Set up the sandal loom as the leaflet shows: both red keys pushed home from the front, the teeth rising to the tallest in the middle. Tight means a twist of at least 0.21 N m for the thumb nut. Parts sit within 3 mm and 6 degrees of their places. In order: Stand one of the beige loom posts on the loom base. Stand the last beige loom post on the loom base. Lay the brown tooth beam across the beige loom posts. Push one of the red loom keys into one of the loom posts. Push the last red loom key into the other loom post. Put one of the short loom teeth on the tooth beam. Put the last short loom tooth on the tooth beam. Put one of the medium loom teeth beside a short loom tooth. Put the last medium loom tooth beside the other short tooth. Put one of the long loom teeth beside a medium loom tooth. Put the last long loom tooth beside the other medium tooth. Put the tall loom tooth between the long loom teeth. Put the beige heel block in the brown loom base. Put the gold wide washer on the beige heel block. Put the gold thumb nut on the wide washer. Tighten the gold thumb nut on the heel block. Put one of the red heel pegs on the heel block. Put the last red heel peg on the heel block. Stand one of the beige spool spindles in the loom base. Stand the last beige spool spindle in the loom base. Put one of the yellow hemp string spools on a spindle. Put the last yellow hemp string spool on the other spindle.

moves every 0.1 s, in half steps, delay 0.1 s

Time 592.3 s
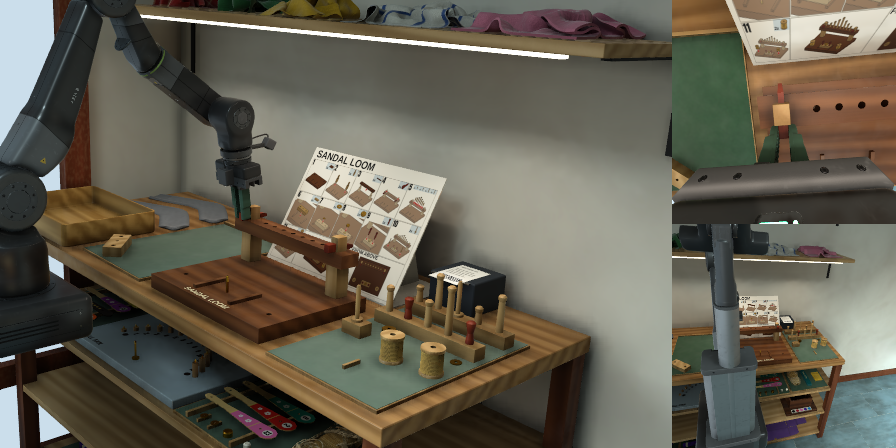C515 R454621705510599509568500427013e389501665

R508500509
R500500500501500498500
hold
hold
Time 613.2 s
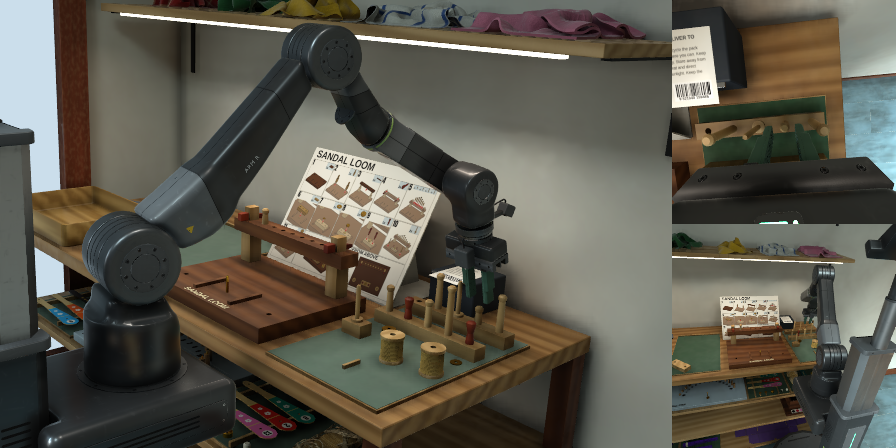C515 R576635625519597518568500426031e496522589

R498524499
R498516499
R498508499
R497504500500500500470
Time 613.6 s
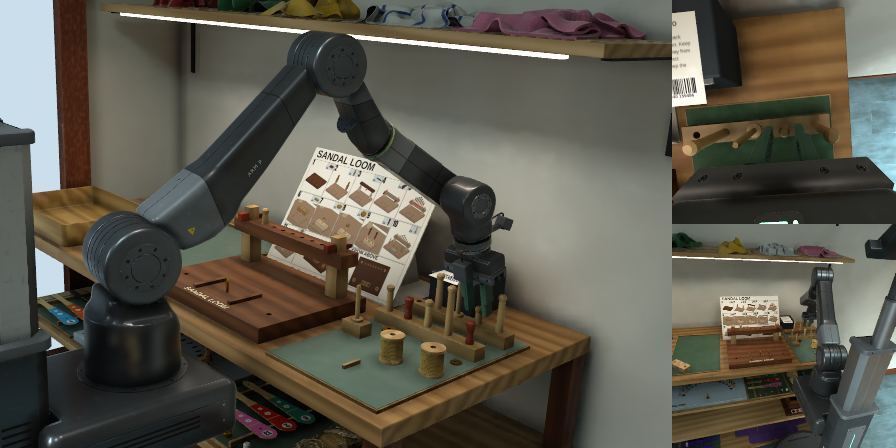C515 R576641625519597518568500426031e498525590

R497502500
R498502499
hold
R498500499
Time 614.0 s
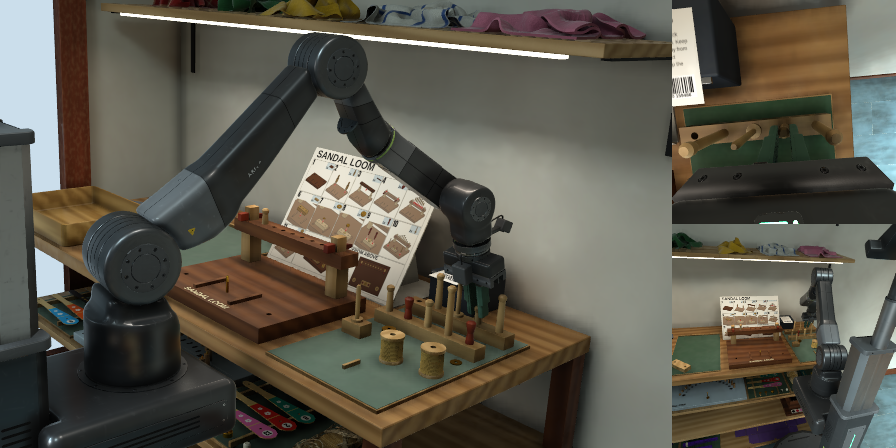C515 R576642625519597518568500426015e498525591

hold
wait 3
R498480499
R498460499
R496438502
